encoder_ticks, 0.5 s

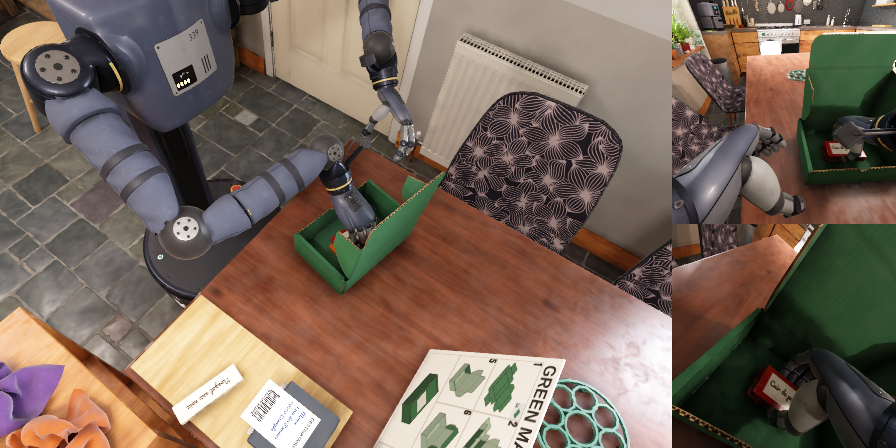R joints 64 10 -81 91 28 -92 86, 554 31 789, 0 0 -100, 98 -17 0, 45, tips 15 18 124, 21 78 125, 4 77 125, -13 76 121, -27 75 110. L joints 90 75 -104 124 60 -33 80, 494 204 888, 2 -57 -82, -100 -7 2, 75, tips 15 -2 124, 21 -92 126, 4 -92 125, -13 -92 122, -27 -93 108. Torso joints 610. Base. Camera 775 -443 1612, -28 47 -84, 81 59 6
2782,2165,1121,3085,2367,1000,3028,45,15,18,124,21,78,125,4,77,125,-13,76,121,-27,75,110,3076,2903,862,3462,2731,1667,2959,75,15,-2,124,21,-92,126,4,-92,125,-13,-92,122,-27,-93,108,610,0,0,2048

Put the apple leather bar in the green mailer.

2775,2168,1116,3085,2359,1009,3033,31,14,22,124,21,76,125,4,75,125,-12,75,121,-27,75,110,3076,2904,862,3462,2731,1667,2958,75,15,-2,124,21,-92,126,4,-92,125,-13,-92,122,-27,-93,108,610,0,0,2048
